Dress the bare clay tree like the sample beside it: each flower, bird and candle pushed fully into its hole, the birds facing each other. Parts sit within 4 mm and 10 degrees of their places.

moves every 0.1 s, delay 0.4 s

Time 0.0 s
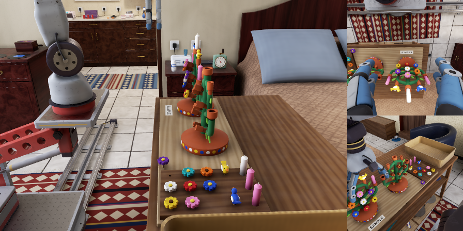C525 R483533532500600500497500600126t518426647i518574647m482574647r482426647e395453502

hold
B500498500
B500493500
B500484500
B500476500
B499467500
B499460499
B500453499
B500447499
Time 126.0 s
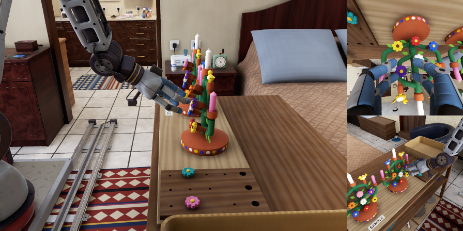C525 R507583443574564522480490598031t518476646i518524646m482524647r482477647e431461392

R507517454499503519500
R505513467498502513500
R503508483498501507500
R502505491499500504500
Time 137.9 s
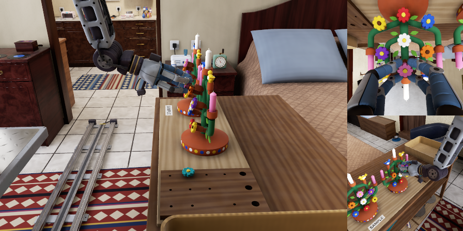C525 R512572462593538503498498600009t519487645i518513646m482512646r482488646e434462428

R504502500i502483493m502484493r502518492
R505502500i502483493m502484493r502518492
R505502500i502483493m502484493r502518492
R505502500i502483493m502484493r502518492
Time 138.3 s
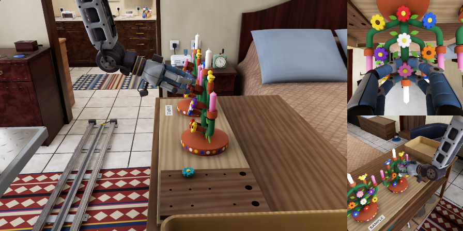C525 R514573462593538503498498600009t519487645i518513646m482512646r482488646e435463428

R504502500i502483493m502484493r502518492
R503502500i502483493m502484493r502518492
Ri502483493m502484493r502518492
R502501500i502483493m502484493r502518492
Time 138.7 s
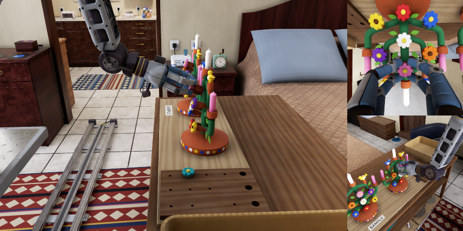C525 R516574462593538503498498600009t519487645i518513646m482512646r482488646e436464428

Ri502484493m502484493r502518492
Ri502484493m502484493r502518492
R500500500i502484493m502484493r502518492
Ri502484493m502484493r502518492
Ri502483493m502484493r502518492
Ri502483493m502484493r502518492
Ri502483493m502484493r502518492
Ri502483493m502484493r502518492
Rt499506498i501491497m501492497r501509497
Rt500499500i500499500m500499500r500501500
Ri500501500m500501500r500499500
hold
R501501500t500500499i500501500m500501500r500500499
Rt500499500r500499500
Rt500495500i500505500m500505500r500495500
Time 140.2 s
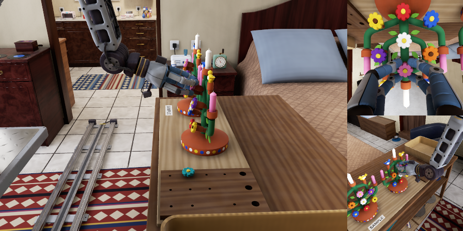C525 R516574462593538503498498600012t519486646i518514646m482514646r482486647e437464428

Rt499491501i500508500m500509500r500491500
Rt499490501i500509500m500510500r500490500
Rt500496500i500505500m500506500r500494500
Rt500500501m500502500r500499500
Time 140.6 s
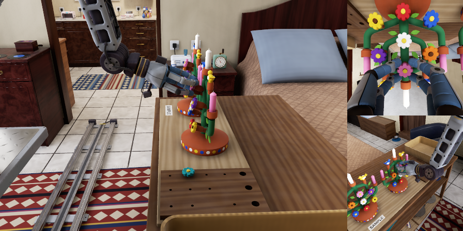C525 R516574462593538503498498600015t519484646i518516646m482515646r482484646e437464428

Rt500502500i500499500m500499500
hold
hold
R495498500
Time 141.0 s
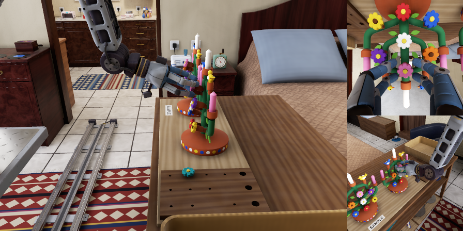C525 R516574462593538503498498600030t518477647i518523646m482524646r482476646e437464428

R487494499
R476489499
R466486499
R462485499
R467486499
R476489499
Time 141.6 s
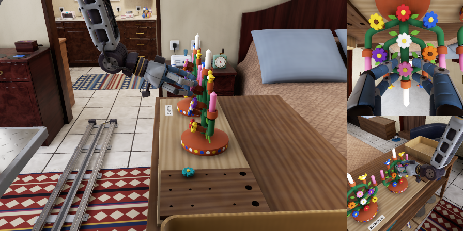C525 R513572462593538503498498600028t518478646i518522646m482523646r482477646e433462427

R483493499
R490496499
R495499500
hold
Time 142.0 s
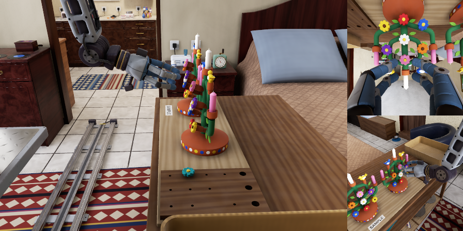C525 R499567462592538503498498600028t518478646i518522646m482523646r482477646e424456426

hold
hold
hold
hold
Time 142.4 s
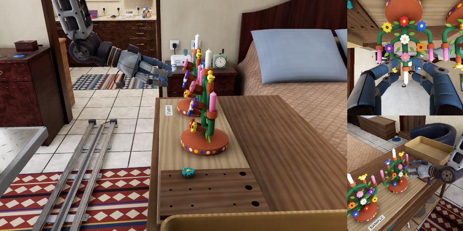C525 R495565461592538503498498600028t518478646i518522646m482523646r482477646e422455425

hold
hold
hold
hold
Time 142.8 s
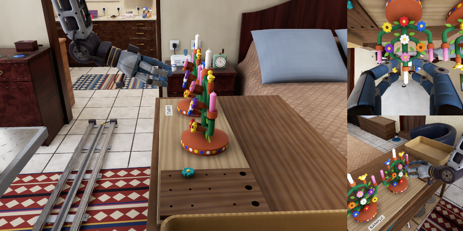C525 R496565461592538503498498600028t518478646i518522646m482523646r482477646e422455425

hold
hold
hold
hold
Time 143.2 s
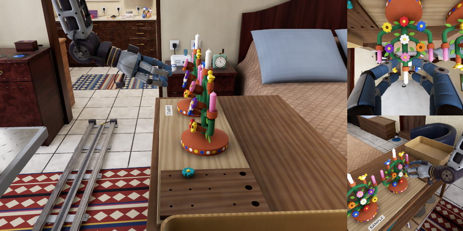C525 R496565461592538503498498600028t518478646i518522646m482523646r482477646e422455425

done
